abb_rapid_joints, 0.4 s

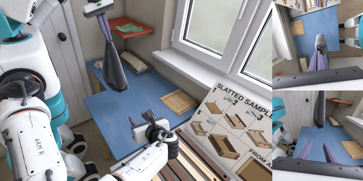R joints 76 88 -100 104 -26 56 -100, 385 -261 927, 15 87 -47, 99 -17 0, 50. L joints 125 21 -84 94 -67 102 -13, 416 50 1178, 21 0 -98, -98 0 -21, 2. Torso joints 352. Base. Camera 147 -648 1452, 40 66 -63, 85 -52 -1
T_ROB_R: MoveAbsJ [76.1,88.2,-99.6,104.4,-26.0,56.4,-100.0], vmax, fine, tool0;
T_ROB_R: g_MoveTo 49.7;
T_ROB_L: MoveAbsJ [124.6,20.6,-84.2,93.9,-67.4,101.5,-13.2], vmax, fine, tool0;
T_ROB_L: g_MoveTo 2.4;
Set_torso [351.7];
Set_base [0.0,0.0,0.0];

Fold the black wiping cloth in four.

T_ROB_L: MoveAbsJ [124.6,20.6,-84.2,93.8,-67.4,101.5,-13.1], vmax, fine, tool0;
T_ROB_L: g_MoveTo 0.0;
Set_base [0.1,0.0,0.0];
